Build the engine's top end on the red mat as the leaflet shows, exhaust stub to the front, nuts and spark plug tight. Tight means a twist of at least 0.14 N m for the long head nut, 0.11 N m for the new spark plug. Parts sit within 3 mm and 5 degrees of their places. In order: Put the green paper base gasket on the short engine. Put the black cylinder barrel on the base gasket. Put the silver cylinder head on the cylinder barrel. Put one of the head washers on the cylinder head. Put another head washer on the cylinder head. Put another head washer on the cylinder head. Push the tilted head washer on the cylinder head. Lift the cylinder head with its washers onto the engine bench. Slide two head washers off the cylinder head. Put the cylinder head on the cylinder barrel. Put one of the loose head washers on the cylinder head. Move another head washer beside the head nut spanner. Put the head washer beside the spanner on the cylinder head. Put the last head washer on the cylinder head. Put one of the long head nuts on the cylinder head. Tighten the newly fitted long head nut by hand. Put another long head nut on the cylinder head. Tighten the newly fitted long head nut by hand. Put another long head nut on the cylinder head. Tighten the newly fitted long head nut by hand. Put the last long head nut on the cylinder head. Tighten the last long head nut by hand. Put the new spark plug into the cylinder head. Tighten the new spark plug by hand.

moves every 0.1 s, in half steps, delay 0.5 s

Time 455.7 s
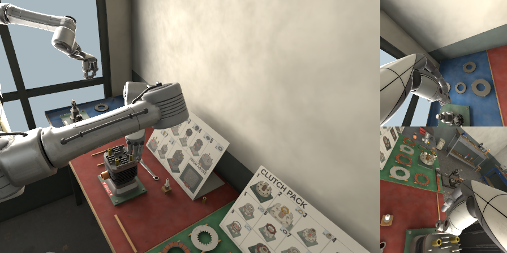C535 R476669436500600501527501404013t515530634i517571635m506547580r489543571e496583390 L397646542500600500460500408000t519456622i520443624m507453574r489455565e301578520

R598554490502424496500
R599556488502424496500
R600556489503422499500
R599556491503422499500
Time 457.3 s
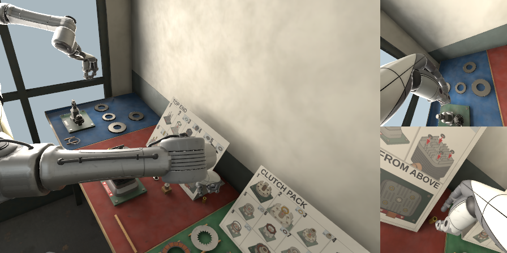C535 R542709432500600499590501544013t515530634i517571635m506547580r489543571e508599358 L398646542500600500460500408000t519456622i520443624m507453574r489455565e301578520

R508512484502460501500e501500489
R512520477502450501500e502506488
R513524475502452501500e503516490
R513526484503470499500e502528488
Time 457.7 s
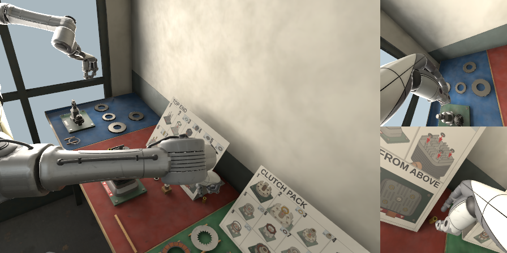C535 R542709432500600500590500545013t515530634i517571635m506547580r489543571e508599358 L398646542500600500460500408000t519456622i520443624m507453574r489455565e301578520

R506526492503486499500e503540486
R498524495e502538483
R497512496e501526489
R495506497e501516498
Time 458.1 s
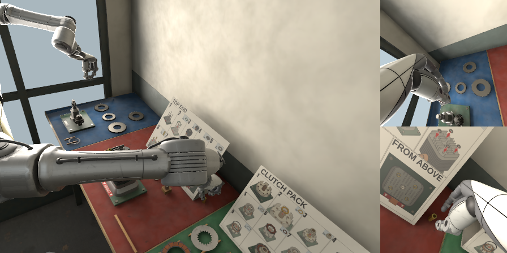C535 R544713429499600499572501570013t515530634i517571635m506547580r489543571e509599355 L398646542500600500460500408000t519456622i520443624m507453574r489455565e301578520

Re500510500
hold
hold
R496478498
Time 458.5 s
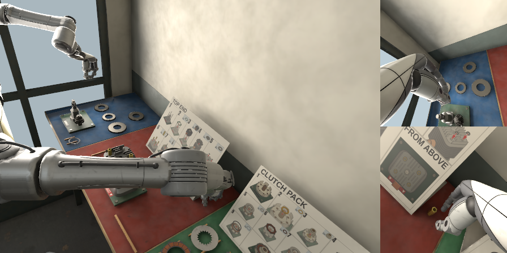C535 R546718428500600500564501577013t515530634i517571635m506547580r489543571e509605353 L398646542500600500460500408000t519456622i520443624m507453574r489455565e301578520

R496458498
R496452498
R496460495
R495476497
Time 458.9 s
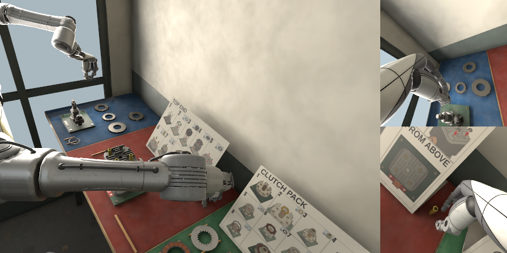C535 R546719428500600500564500577013t515530634i517571635m506547580r489543571e509606352 L398646542500600500460500408000t519456622i520443624m507453574r489455565e301578520

hold
Lt500497500
hold
R495500497500502500500
